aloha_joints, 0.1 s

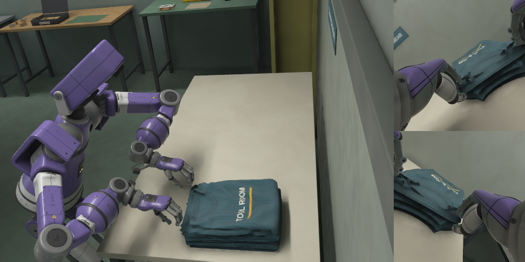R joints 68 64 -74 143 -6 -78 85, 443 -174 897, 39 -1 -92, 92 -2 39, 26, tips 15 26 124, 21 67 126, 4 67 125, -12 68 122. L joints 105 29 -112 135 5 -99 109, 444 27 897, 40 -2 -92, -92 5 -40, 26, tips 15 -27 125, 21 -67 126, 4 -68 125, -12 -68 122. Torso joints 414. Base. Camera 831 -1202 1858, -21 84 -50, 98 17 -13
[1.836, 0.513, -1.954, 2.353, 0.086, -1.728, 1.894, 0.27, 0.015, -0.027, 0.125, 0.021, -0.067, 0.126, 0.004, -0.068, 0.125, -0.012, -0.068, 0.122, 1.181, 1.113, -1.290, 2.496, -0.100, -1.370, 1.477, 0.27, 0.015, 0.026, 0.124, 0.021, 0.067, 0.126, 0.004, 0.067, 0.125, -0.012, 0.068, 0.122, 0.414, 0.000, 0.000, 0.000]

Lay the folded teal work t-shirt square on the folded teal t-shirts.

[1.840, 0.518, -1.929, 2.363, 0.139, -1.722, 1.883, 0.27, 0.015, -0.027, 0.125, 0.021, -0.067, 0.126, 0.004, -0.068, 0.125, -0.012, -0.068, 0.122, 1.194, 1.120, -1.280, 2.509, -0.046, -1.382, 1.462, 0.27, 0.015, 0.027, 0.124, 0.021, 0.067, 0.126, 0.004, 0.067, 0.125, -0.012, 0.068, 0.122, 0.414, 0.000, 0.000, 0.000]
